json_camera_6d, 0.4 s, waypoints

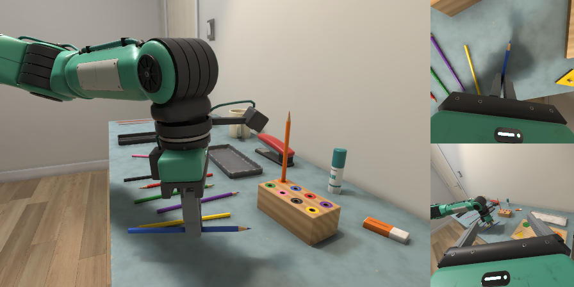R -46 -50 -22, 44 -5 89, 88 21 -42, 110. L -30 113 371, 6 95 31, -4 32 -95, 7. Camera 1050, 0 -95 -30
{"right": {"position": [-0.046, -0.050, -0.022], "rotation": [0.166, -0.976, -0.143, 0.880, 0.212, -0.425], "gripper": 0.110}, "left": {"position": [-0.030, 0.113, 0.371], "rotation": [0.997, -0.044, -0.058, -0.041, 0.317, -0.948], "gripper": 0.007}}

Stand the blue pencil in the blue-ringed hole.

{"right": {"position": [-0.046, -0.049, -0.022], "rotation": [0.161, -0.978, -0.134, 0.877, 0.204, -0.435], "gripper": 0.110}, "left": {"position": [0.003, 0.038, 0.371], "rotation": [0.863, -0.481, -0.158, 0.034, 0.367, -0.930], "gripper": 0.000}}
